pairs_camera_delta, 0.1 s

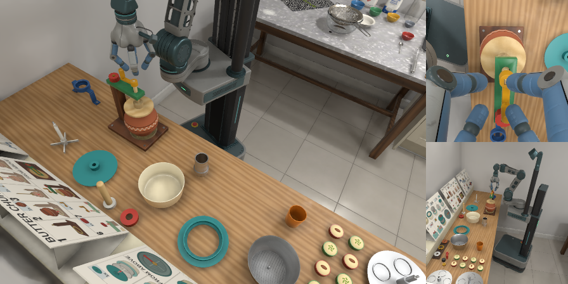R -263 -257 923, -7 62 78, -97 13 -19, 38, tips 0 -29 158, 29 0 157, 0 29 157, -29 0 157. Base. Camera 921, 7 -61 -79

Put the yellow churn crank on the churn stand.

position x=+22 y=-33 z=+14 rotation rx=+0.2 ry=+0.2 rz=-0.1 grip=+1 thumb thumb_x=+0 thumb_y=+0 thumb_z=+0 index index_x=+0 index_y=+0 index_z=+0 middle middle_x=+0 middle_y=+0 middle_z=+0 ring ring_x=+0 ring_y=+0 ring_z=+0 | base forward=+0 left=+0 turn_left=+0.0
